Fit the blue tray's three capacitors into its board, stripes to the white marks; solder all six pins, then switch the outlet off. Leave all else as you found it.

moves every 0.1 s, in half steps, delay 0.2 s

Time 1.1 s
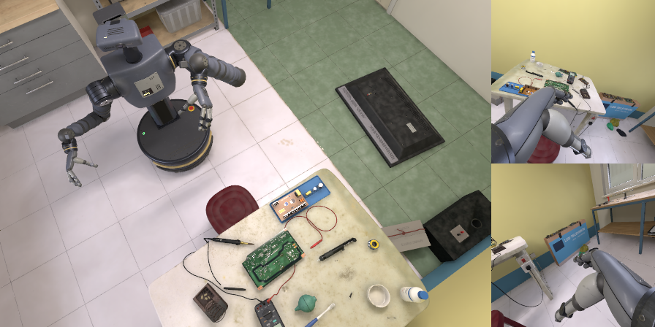C568 R291839378571555456456486411096t515488623i521606624m504606625r487607622l472604602e275868483 L437749400445553435425504566096t515512623i521394624m504394625r487393622l472396602e478790482

hold
B500500504
B500500515
B500500531
R503498501 L504500502 B500500545
R504498500 B500500556
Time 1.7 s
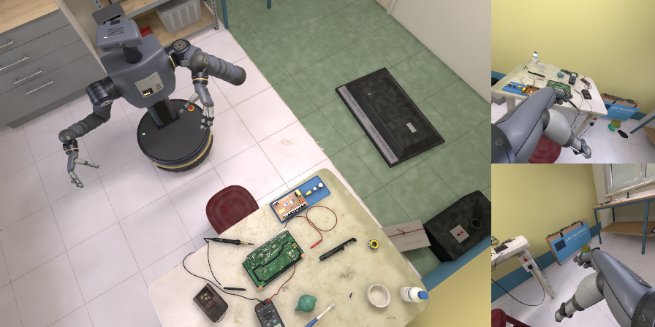C568 R297840375573554459460486410096t515488623i521606624m504606625r487607622l472604602e277868480 L442749403448553433422504563096t515512623i521394624m504394625r487393622l472396602e479790488

L502500503 B500500565
B500500570
B500500572
B500500570
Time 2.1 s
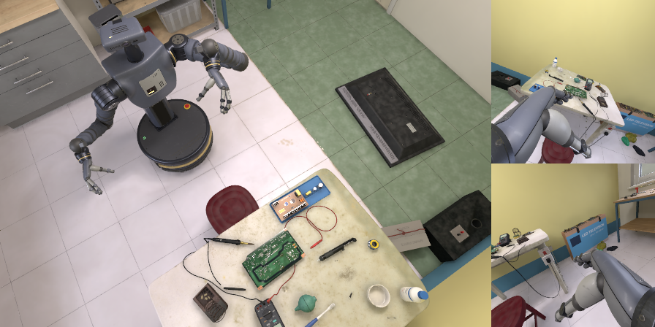C568 R324839367580555473478486404096t515488623i521606624m504606625r487607622l472604602e284868466 L461749423462553424412504547096t515512623i521394624m504394625r487393622l472396602e482790513

R500500500 B500500566
B500500558
B500500548
B500500535
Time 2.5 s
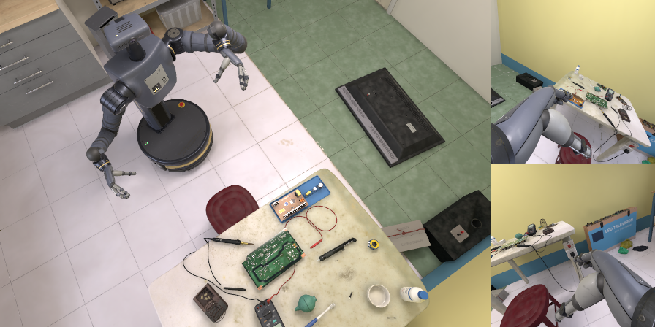C568 R353839365583555490497486401096t515488623i521606624m504606625r487607622l472604602e295868454 L477749447478553418404504528096t515512623i521394624m504394625r487393622l472396602e479790539

R497500499 B500500520
L498500497 B502500505
R497502499 B508500495
L500500496 B518500488
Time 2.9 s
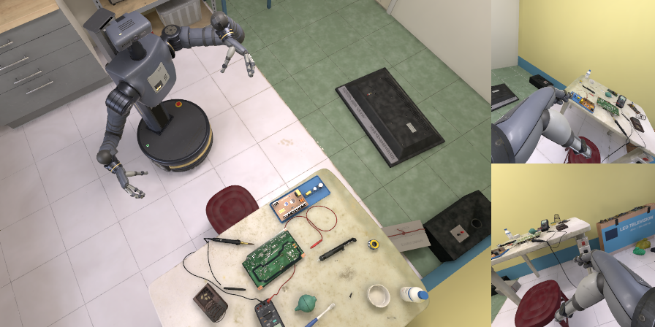C568 R364839365584555496504486401096t515488623i521606624m504606625r487607622l472604602e299868450 L481749456484553417402504522096t515512623i521394624m504394625r487393622l472396602e477790547

B530499481
B541499475
R501502497 B549499472
B555499469
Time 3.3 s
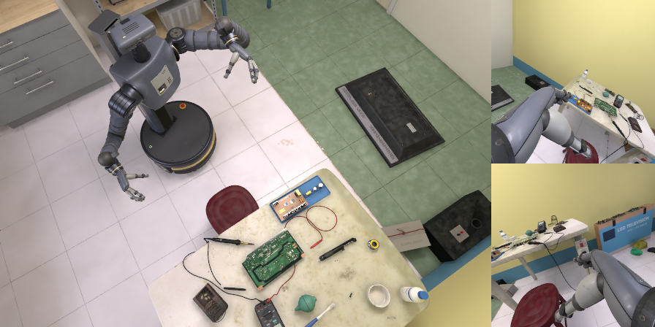C568 R366839359583554491499486401096t515488623i521606624m504606625r487607622l472604602e306868447 L488748442479553418404504527096t515512623i521394624m504394625r487393622l472396602e489790534

L502500499 B561498464
L501500497 B565498461
R499502498 B566497461
B565498462
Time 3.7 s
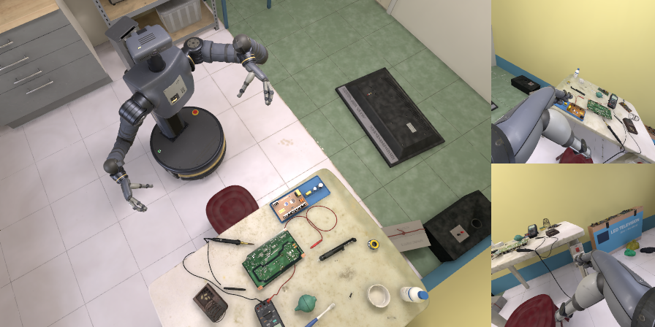C568 R372839344582555483489486402096t515488623i521606624m504606625r487607622l472604602e321868438 L502748414471553420407504537096t515512623i521394624m504394625r487393622l472396602e512790506

B563498464
B559498466
B553498468
B545499475
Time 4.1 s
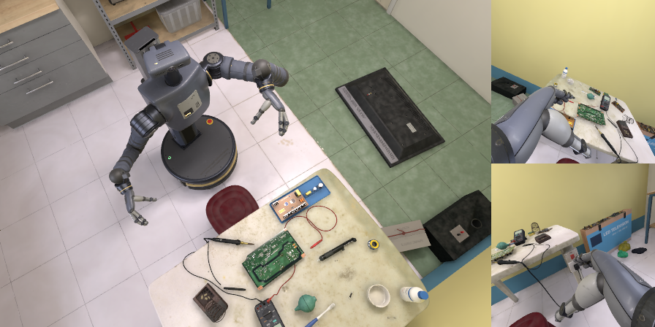C568 R375839328579555473477486404096t515488623i521606624m504606625r487607622l472604602e336868427 L513749382462553424412504547096t515512623i521394624m504394625r487393622l472396602e534790472

R498498501 B536499480
B526499485
R501498502 L499498505 B515499491
hold
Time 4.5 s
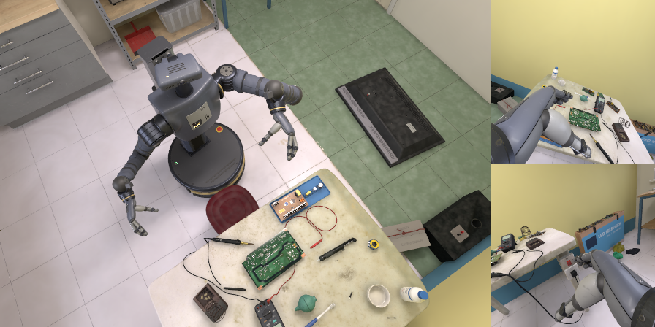C568 R377840318577555468471486405096t515488623i521606624m504606625r487607622l472604602e344868419 L518749363457553427415504553096t515512623i521394624m504394625r487393622l472396602e545790451

hold
hold
hold
hold
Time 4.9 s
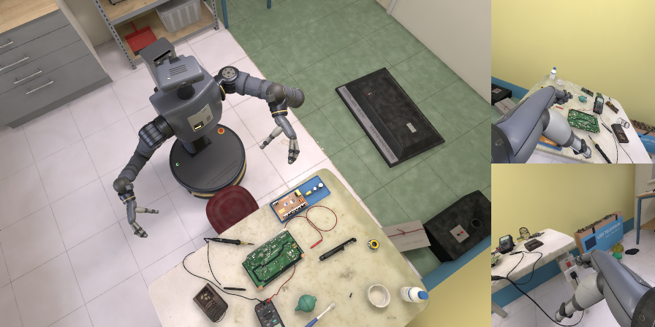C568 R378839317577554468471486405096t515488623i521606624m504606625r487607622l472604602e345868418 L519748363457553427415504553096t515512623i521394624m504394625r487393622l472396602e546790450

hold
hold
B500500500
Li499500500m500513500r500505501
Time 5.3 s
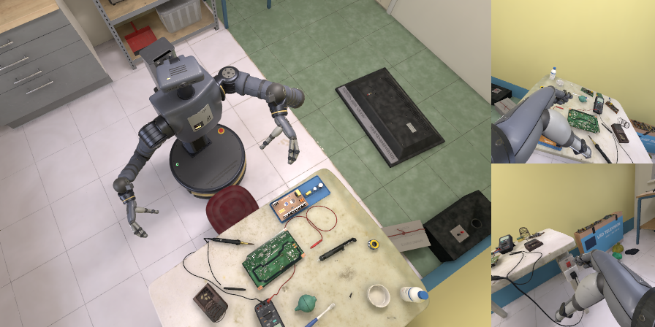C568 R378839317577555468471486405096t515488623i521606624m504606625r487607622l472604602e345868418 L519749362457553427415504553096t515512623i521394624m504394625r487393622l472396602e546790450

Li496500500m500539491r500528499l501515506
Li495500500m501556468r501560478l505546502
Li496500500m502545454r502558452l507563477
Lm502522461r504533448l506546454
Lr502507467l503517460
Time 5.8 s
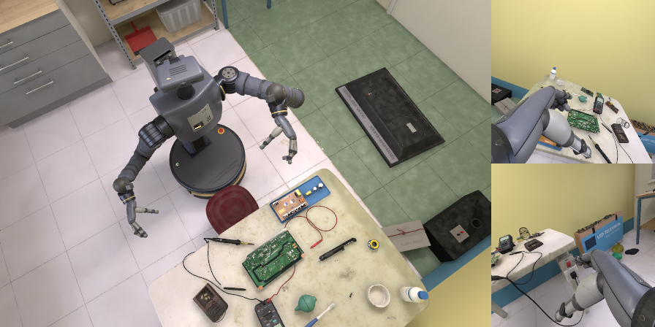C568 R378839317577555468471486405096t515488623i521606624m504606625r487607622l472604602e345868418 L519749362457553427415504553077t515512623i517395624m505445605r486442611l474430608e546790450

Ll501500479
Lm500500498r500500498
R501502495 L505506501501502497500t500494501i499511501r500500499l501500497
R504510484495500499500 L521524504499506491500t500488501i499517501l500500498
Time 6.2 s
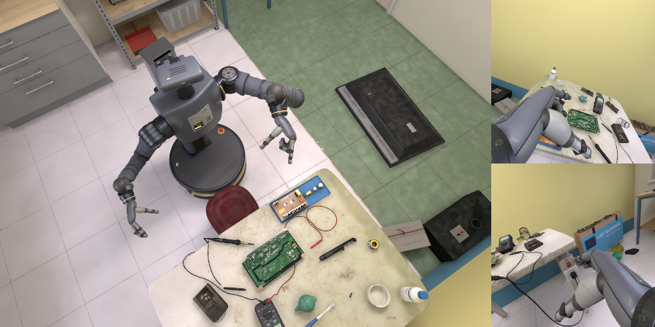C568 R378839317577555468471486405096t515488623i521606624m504606625r487607622l472604602e345868418 L519749362457553427415504553072t515512623i516395624m506456575r490460567l478461562e546790450

R509520472491500496500 L541544507499510482500t500487501i500515501
R514528460488498495500 L558560508498512476500t500487500i500513500
R514532453486498496500 L563570510498514473500t500488500i500513500
R515534450486500496500e513508486 L564574511499516470500t500487500i500512500
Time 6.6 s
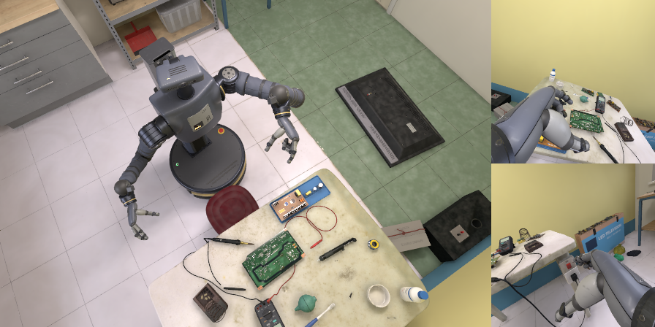C568 R379842312579552466471482406096t515488623i521606624m504606625r487607622l472604602e349870417 L525755363458557429419512558051t515500624i515412625m506456575r490460566l478461560e548798457

R515534450485500495500e497500488 L566572510499516470500t500488500i500510500
R514534453485498495500e503502485 L566572510499516470500t500489500i500505500
R513534451487500494500 L564572511499516470500t500499500
R515532450487500494500 L564574511497516471500t501485497i502518496m500500498r500500499l501500498
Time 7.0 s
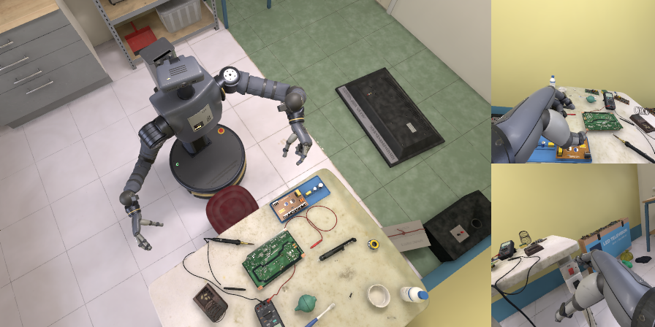C568 R382849301581545462471473408096t515488623i521606624m504606625r487607622l472604602e351871413 L539771366463565433431529566028t515485624i515426625m506456575r490460566l478461560e550809469

R515534450486500496500 L566574510497516471500t500497500i500502500m500500499r500500501l501500500
R515534450486500496500 L566572510499516470500t500498500i500501500r500500501
R513534451485498495500 L564572511499516470500i499492502m500500501l500500501
R513534451485498495500 L564574511499516470500
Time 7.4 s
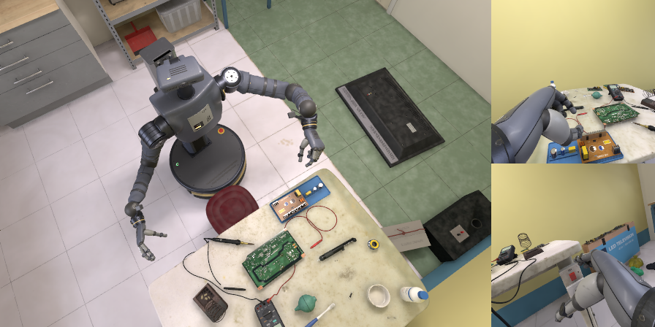C568 R386857290583538458471465411096t515488623i521606624m504606625r487607622l472604602e355873406 L554788368470571436448543573015t516476624i516434624m506456573r490460566l479461559e549818479

R516534452486500496500 L564574511499516470500
R515532450486500496500 L563574510498516469500
R514532453488500495500 L559570510499516470500
R512526461489500497500 L549558509499514475500
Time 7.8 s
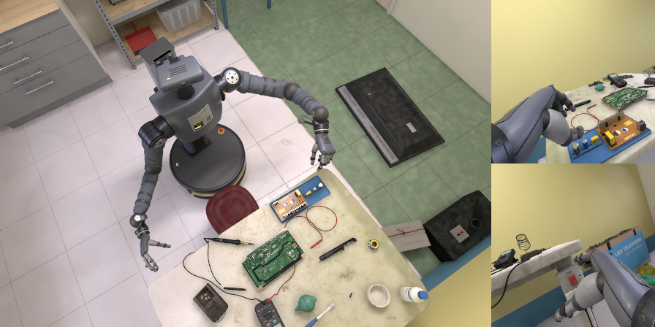C568 R389864279585530456470457415096t515488623i521606624m504606625r487607622l472604602e363875397 L568804371479576439468553578020t515478624i515429626m506456574r490460566l479461560e547824482

R508518474492500498500 L535540505499510482500
R502508487 L518518503
hold
hold
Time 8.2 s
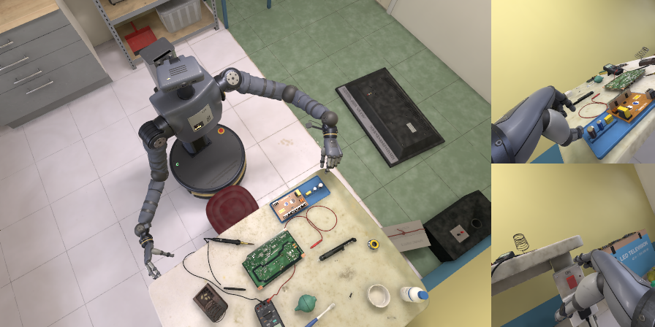C568 R392868272586524454470452418096t515488623i521606624m504606625r487607622l472604602e370875390 L578815372485578440483558580020t515478624i515429626m506456574r490460566l479461560e546827481

hold
Rt502501500i500501499
Rt527518502i501506497m500506499r500502499
Rt554548492i503523488m500519496r499511496l498503498
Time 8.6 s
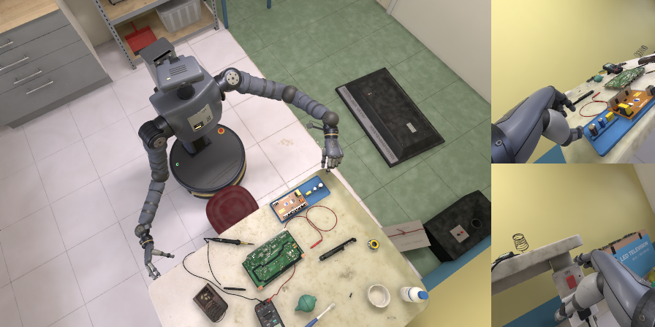C568 R391868271585524454469452418096t516488623i521606624m504606625r487607622l472604602e370875390 L578815372486579440483558580020t515478624i515429626m506456574r490460566l479461560e546827481

Rt556576473i504530481m500534487r497525488l495507495
Rt524588456i504526480m500533484r496528484l491514489
Rt488571459m501522486l490516486
Rm501511491r498510492l493511489
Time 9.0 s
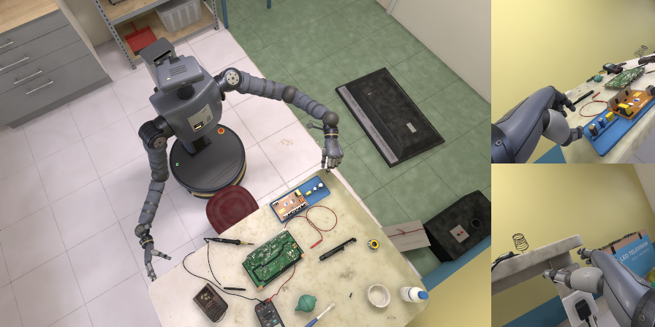C568 R391868271585524454469452418060t581563599i525635606m504639614r485630611l467610599e370875390 L578815372486579440483558580020t515478624i515429626m506456574r490460566l479461560e546827481

Rt489513492i500501500m500505495r499506495l497504495
Rt495498503i495483515m499487509r500498501l499500499
Rt494483511i491451527m499442520r501462518l501486510
Rt484469512i491423523m501404494r505416505l508448512
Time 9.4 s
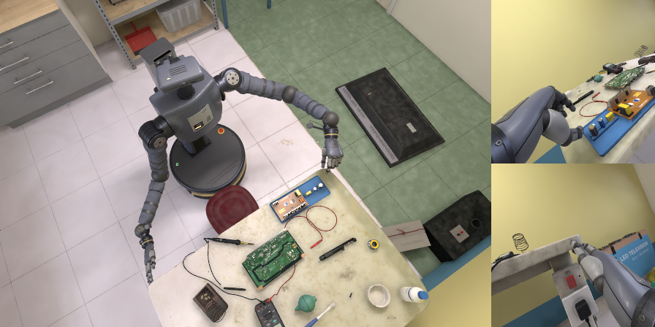C568 R391868271585524454469452418027t560600577i525637605m504647608r483640603l461618591e370875390 L578815372486579440483558580020t515478624i515429626m506456574r490460566l479461560e546827481

Rt473458504i496428508m502415460r506411469l515426485
Rt471461494i501455498m501455454r505443446l514440458
Ri501483497l512476460
Rt489489495l504497481
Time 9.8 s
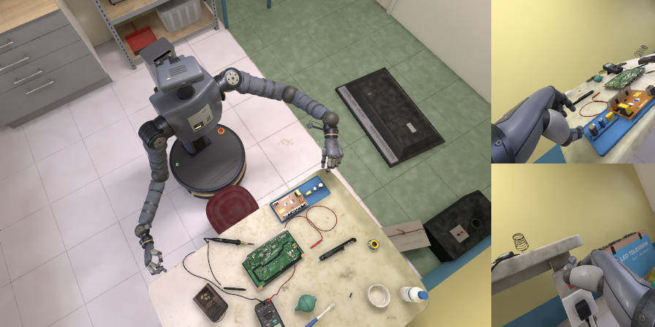C568 R391868271585524454469452418000t534559586i517553626m505545585r489542583l475541582e370875390 L578815373486579440483558580020t515478624i515429626m506456574r490460566l479461560e546827481

Rt494497497i500497499m501500495l501499494
R504504491t497498498i500501500l500500497 L499502498503498501500
R510512469t498497499i500501500l500501497 L498504492509494499500
R514518453t499498499i500499500 L496506486518490499500
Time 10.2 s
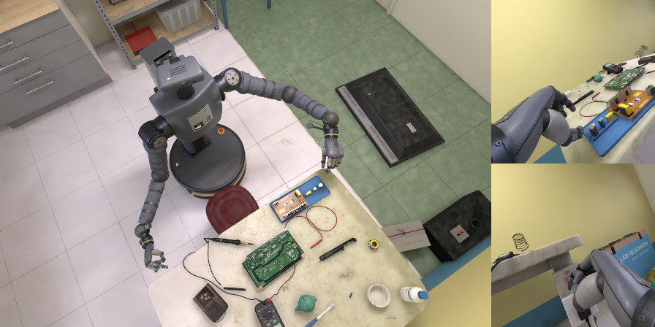C568 R392869271585524454469452418000t522546581i517549625m506544575r490540566l478538561e370875390 L578815372486579440483557580020t515478624i515429626m506456574r490460566l479461560e546827481

R518514451l500500499 L495508480525486499500
R520508459 L494510478527484498500
R517502469 L494510478527484498500
R516500479i499505502 L496512477528484500500
